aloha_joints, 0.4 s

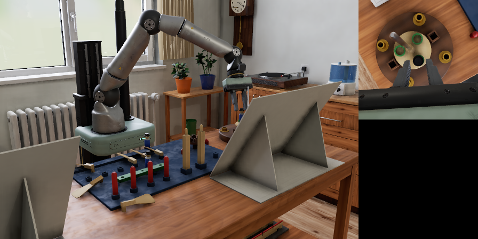R joints -28 31 23 90 -41 60 93, 518 350 117, 38 -17 -91, -42 -91 -1, 30. Torso joints 435. Base. Camera 1387 -678 431, -75 61 -26, 63 77 -1
[-0.493, 0.537, 0.403, 1.562, -0.717, 1.051, 1.628, 0.27, 0.435, 0.000, 0.000, 0.000]

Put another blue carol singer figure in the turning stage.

[-0.454, 0.432, 0.397, 1.642, -0.643, 1.080, 1.655, 0.27, 0.435, 0.000, 0.000, 0.000]
